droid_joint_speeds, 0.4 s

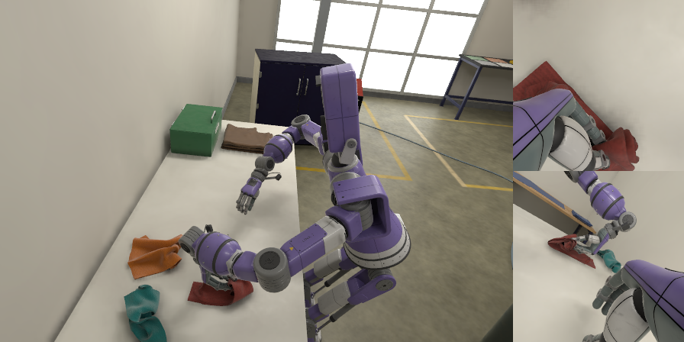R joints 96 74 -98 126 94 -16 -30, 401 -120 83, 15 31 -94, 40 85 34, 36, tips 15 21 124, 21 72 125, 4 72 125, -13 72 122. L joints 95 39 -81 74 88 -104 29, 429 232 52, -90 9 -43, -43 5 90, 3, tips 13 -35 125, 21 -52 126, 3 -54 125, -13 -49 122. Torso joints 417. Base. Camera 387 968 991, -1 -84 -54, -99 -5 9

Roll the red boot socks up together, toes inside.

[0.00, 0.00, 0.00, 0.00, 0.00, 0.00, 0.00, 0.62, 0.000, 0.000, 0.000, 0.000, 0.000, 0.000, 0.000, 0.000, 0.000, 0.000, 0.000, 0.000, -0.05, 0.10, 0.03, 0.14, -0.06, 0.15, 0.11, 1.00, 0.000, 0.000, 0.000, 0.000, 0.000, 0.000, 0.000, 0.000, 0.000, 0.000, 0.000, 0.000, 0.000, 0.000, 0.000, 0.000]
